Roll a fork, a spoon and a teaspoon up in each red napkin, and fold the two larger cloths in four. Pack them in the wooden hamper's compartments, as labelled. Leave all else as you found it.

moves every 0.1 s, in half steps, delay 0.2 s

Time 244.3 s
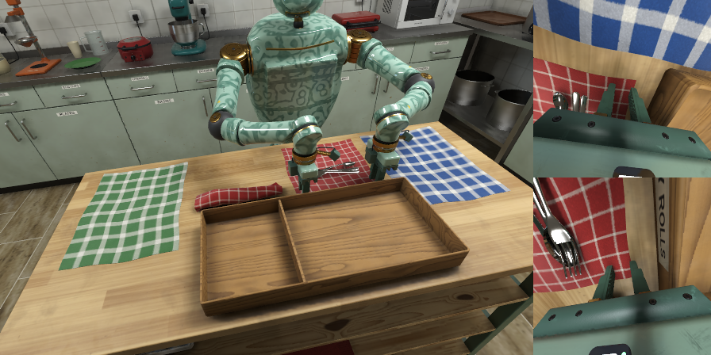C539 R520650414500600500517500401028e459607451 L579650423500600500517500401025e622597481

R500506503500500500497 L499506502
L499508502
R500506500500500500494 L499508502500500500494
R499506502
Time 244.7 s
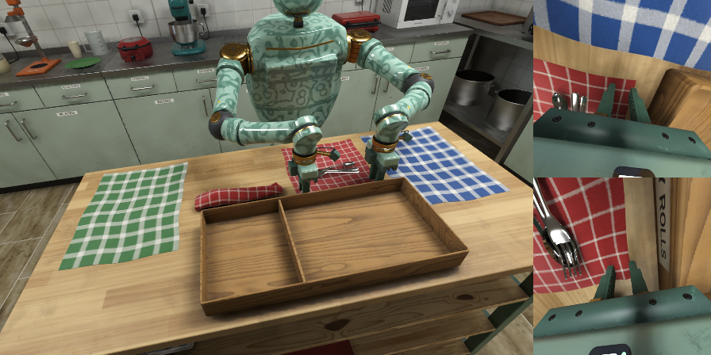C539 R520650414500600500517500401025e459607451 L579650423500600499517499401025e622598481

L500506503
hold
R499506502502500501495 L500506503502500501495
R499504504
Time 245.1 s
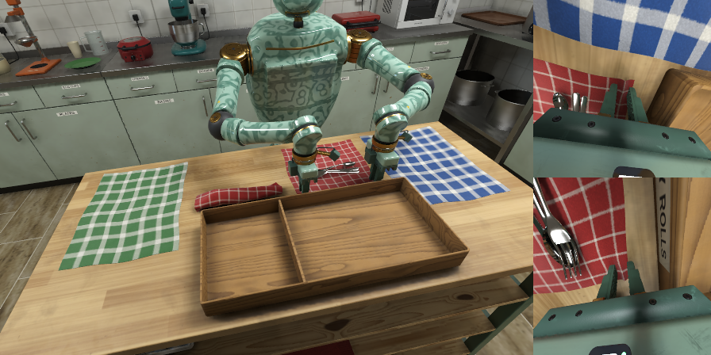C539 R520650414500600499517499401019e458607451 L579650423500600499517499401019e622598481

R499504504500500500495 L499506504500500500496
R498506506 L500506507
R498506506500500500497 L500506507500500500497
R497506508 L500506507
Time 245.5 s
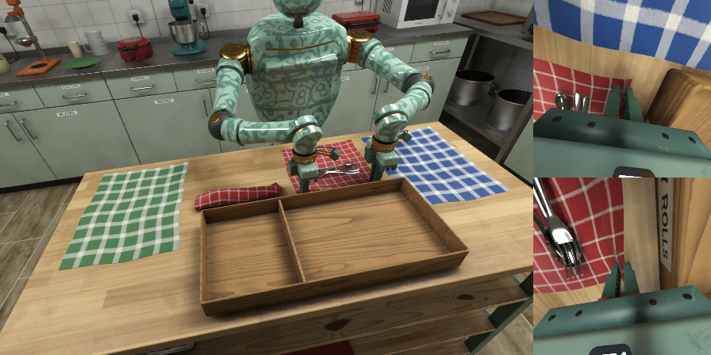C539 R520650414500600499517499401008e458607451 L578650424500600499517499401010e623598481

R498506506 L500506507503500500495
R498506506 L500506507
R497506508 L500506507500498500500
hold
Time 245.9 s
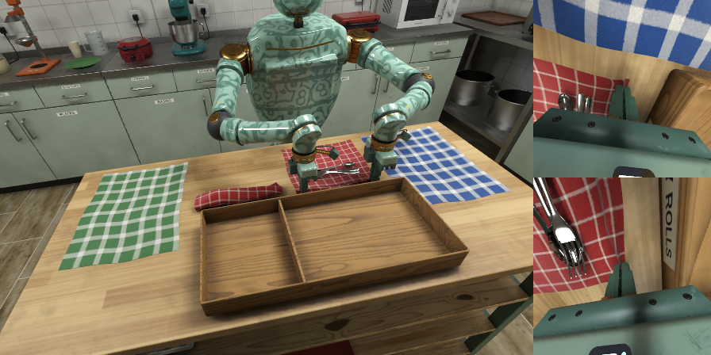C539 R519650415500600499517499401002e457607451 L578650425500600500516500401002e623598482

R498506506 L501506506
hold
hold
hold
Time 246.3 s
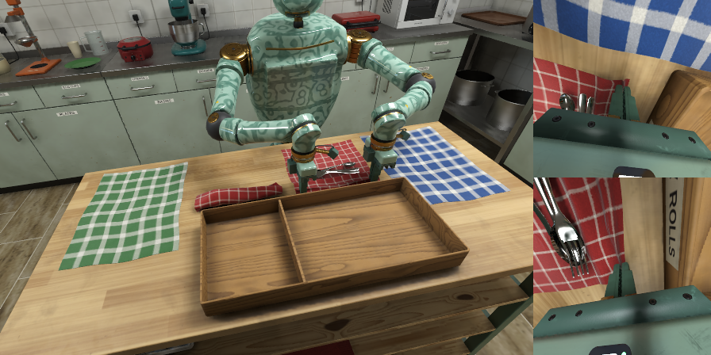C539 R519650416500600499517499401002e457607451 L578650425500600499517499402002e624598482

R500500503 L500502503
R499494504500500500500 L499496504498502499500
R498486506496500499500 L500486507
R499478509494498498500 L500478510496500499500
R500474510494498498500 L499476512492500497500
R499474512491500499500 L498476513491500499500
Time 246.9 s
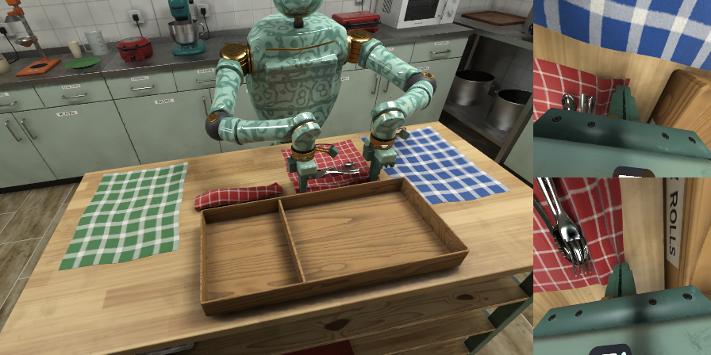C539 R519649417500600498517498401002e456607451 L578649426500600498516498401002e625597483

R497476515488500499500 L498476516490500497500
R496476516487500498500 L497476518487500498500
R496478519485500497500 L496476519485500497500
R496480519485500497500 L496478519485500497500
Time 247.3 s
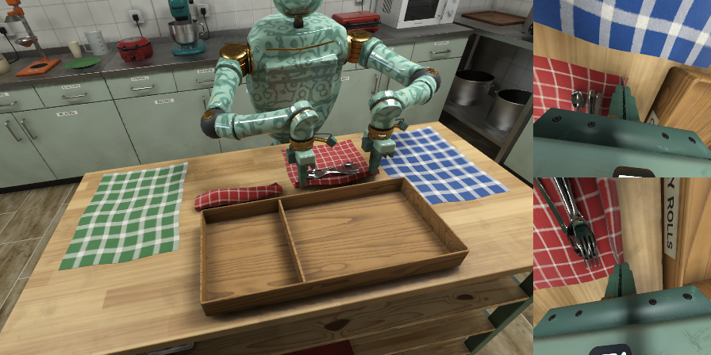C539 R519644419502600491517491402002e452604451 L578643429502600491516491402002e628595484

R495484521487500498500 L495484521487500498500
R495486521487500498500 L498486520485500497500
R496486519485500497500 L498486520485500497500
R495488521482500497500 L496488522485500497500
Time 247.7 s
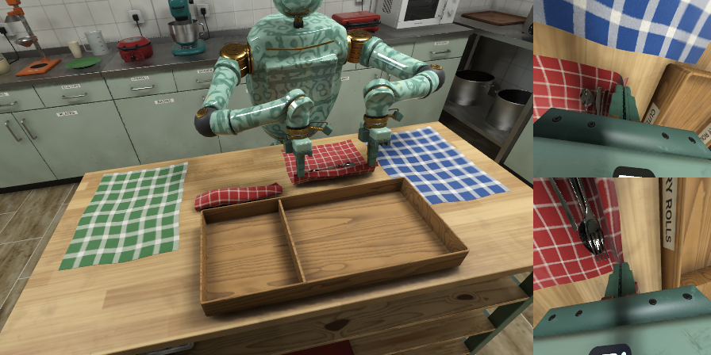C539 R518639423504598480517479404002e448603451 L577639433504598480516480403002e633593487

R495490524482500497500 L495490524484500496500
R496492522485500497500 L496490522482500497500
R495494521485502497500 L496494522482500497500
R494496523484502498500e491512506 L495498524484500496500
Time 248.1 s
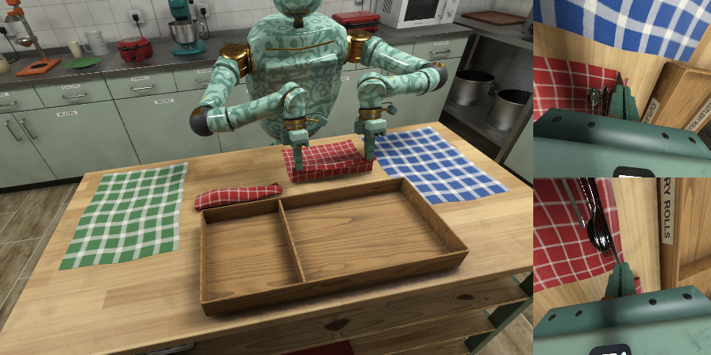C539 R517637428507594467516466407002e444603452 L576636438507595468515467407002e636592490

R494502523484500498500e491516509 L496502522484500496500
R496506522484500498500 L496504522485500497500
R496508522484500498500 L496506522485500497500
R496508519487500498500 L498508520487500498500
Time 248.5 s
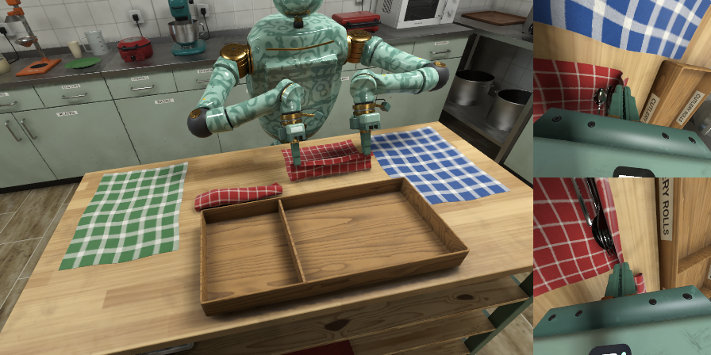C539 R516636433509589456515455412002e441605454 L575636442509589456514455412002e638593492

R497508515490500497500 L497508515490500497500
R497506510494500498500 L499506512494500498500
R498502506 L500504507496500499500
hold
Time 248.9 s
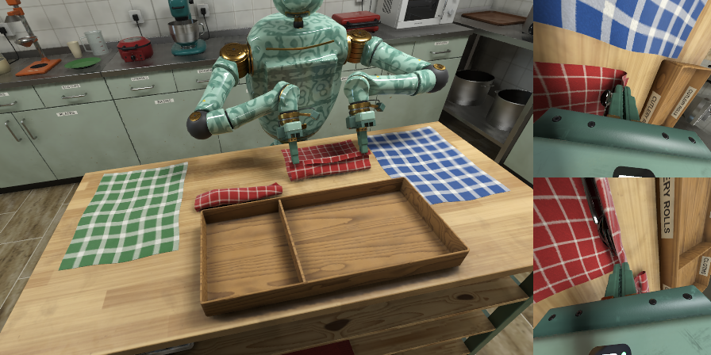C539 R516638437511584447514446417002e440608456 L574637446511584447513446417002e639595493

hold
L500498500
R499500502497500500500
R498502503 L499500504
R498504506497500500500 L499502509498500499500
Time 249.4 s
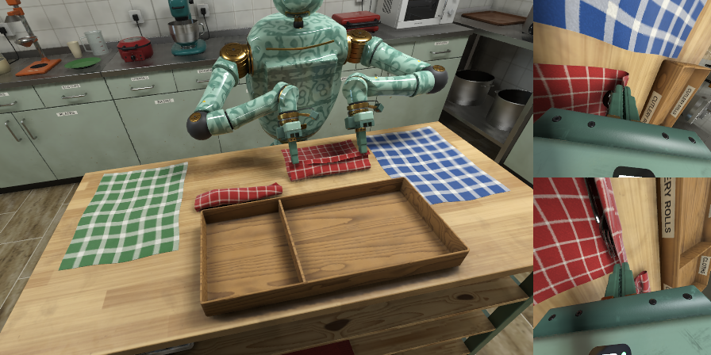C539 R515638437511584446514445417002e440608456 L574638447511583446513445418002e639596493

R497506510496500499500 L498506513496498499500
R496508512494500498500 L497510515496498499500
R495512514494500498500 L497512518494500498500
R496514512493502500500 L498514516493500500500
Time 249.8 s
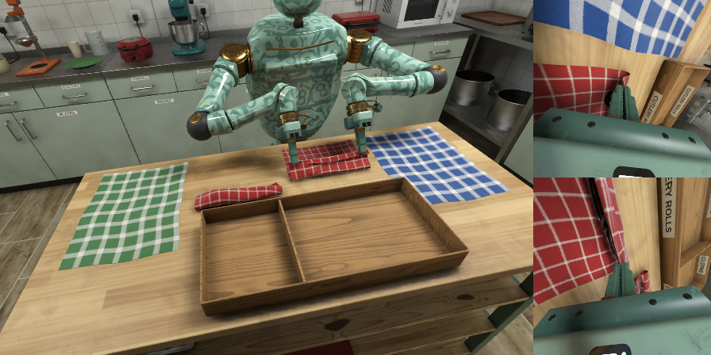C539 R515639439511582444514443419002e439609456 L574639448511582444513443419002e639597494

R497516510493502500500 L498516513496500499500
R497516510 L499518512496500499500
R497518508497500500500 L497518510496500499500
R498516506496500499500 L499518509496500499500
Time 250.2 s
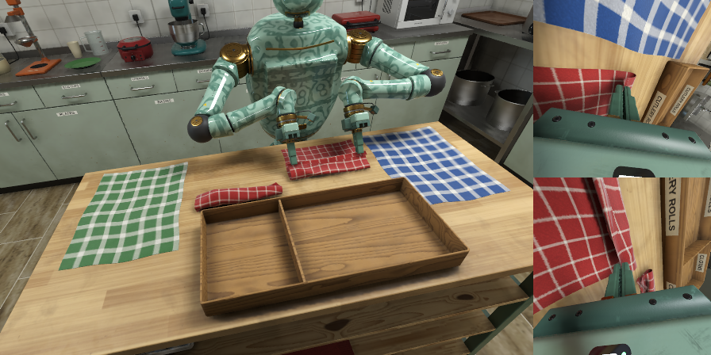C539 R515642441512579440513439422002e439613458 L573642452512580441513440421002e638600494

R499512504 L499514504
R498510503 L500510503498498499500
hold
hold
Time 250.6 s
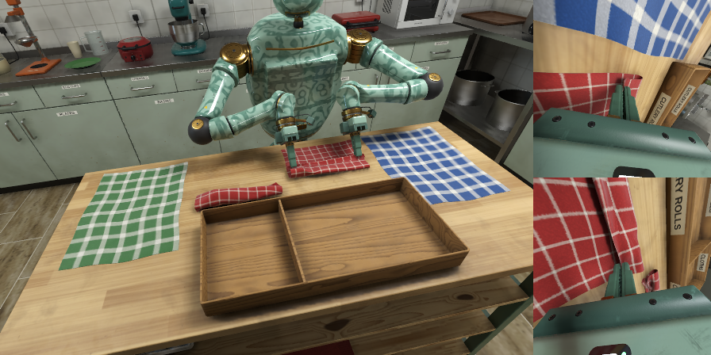C539 R514646443512578438513437424002e438616460 L573646453512578439513438423002e638603496

hold
hold
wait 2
R499496502498500499514 L500496503500502500514
R499492504 L501494506
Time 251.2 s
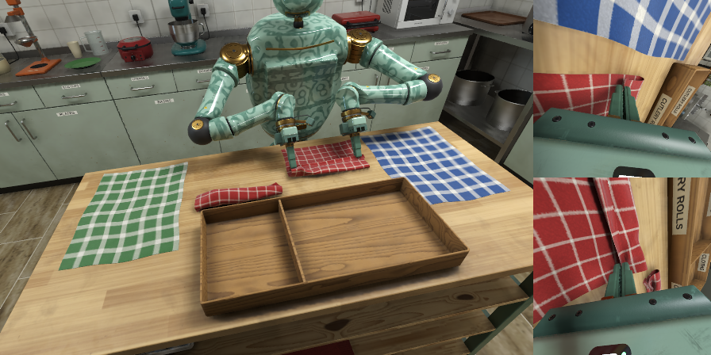C539 R514646443512578438513437423002e438616460 L573647453513578439513437423002e638604496

R499492504500500500500
L499498502498500499500
hold
hold
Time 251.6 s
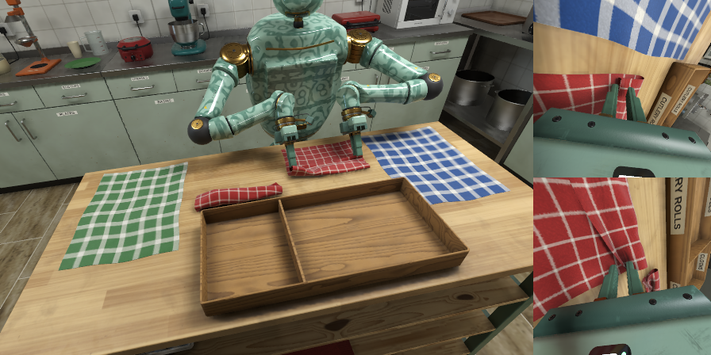C539 R514645443512577438512437424016e438616460 L573646454512578438512437423016e638603496

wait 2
R500496507504500501500 L500494507504500501500
R498490513509500501500 L498488513509500501500
R498486520513500502500 L499484519513500502500
R498484526518500506503 L496482522516500504503
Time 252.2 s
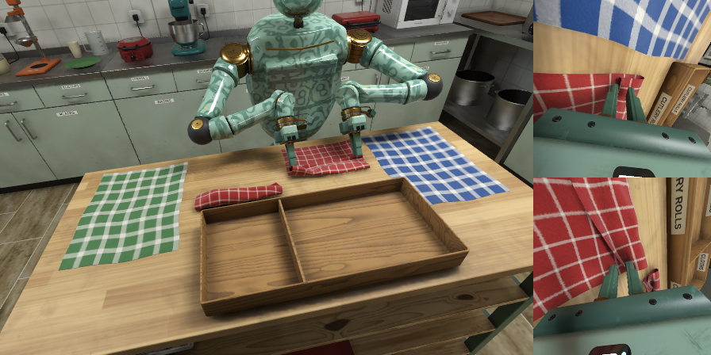C539 R514645444512578439513438423016e438615460 L573645454512578439512438423016e638603495

R499484529521500505500 L496484526521498505500
R498486530524500505503 L496486529524498505500
R498488530525500506500 L496488529524500505500
R499490532525500506500 L496490529524500505504
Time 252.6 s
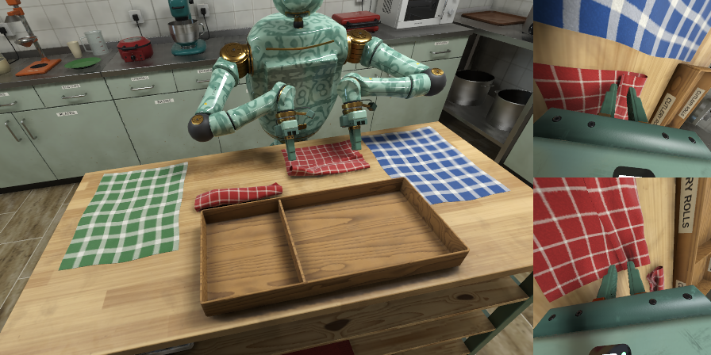C539 R514642449510586449514448416019e440610456 L572642459510586449514448416019e639598494

R499492532524500505500e507482490 L498492530525500503500
R499494532524500505504 L496492529525500503500
R498496533524500505500 L495496531524500505500
R499498536524500505500 L497498532524500505500
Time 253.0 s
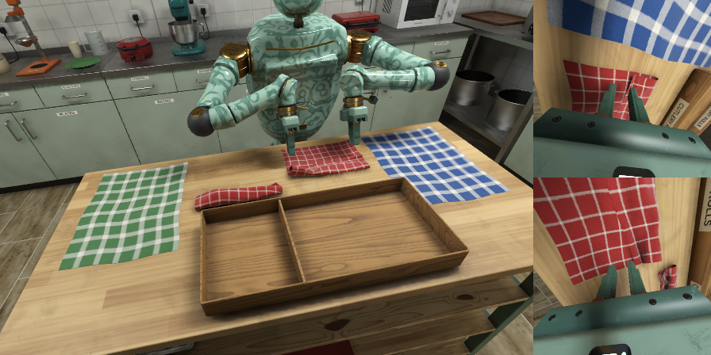C539 R513640455506594466516465408020e442604453 L571640466507594466516465408023e639593493

R501502540524500505500 L498502538524500505500
R498506543524500505500 L495504541524500505503
R498510543522500504500 L495508541522500504500
R499512539519500504500e506516502 L496510536519500504500e502512504
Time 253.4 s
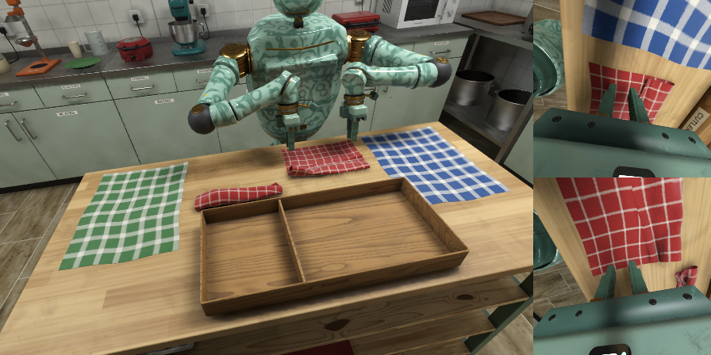C539 R513640463503599483517483403024e444600452 L570640473503599483517483403023e640590493

R499512532515500503500 L498510530515500503500e503514507
R500508524509500501500 L498506523510500503500e502508504
R499504514504500501500 L498502513
L499500504
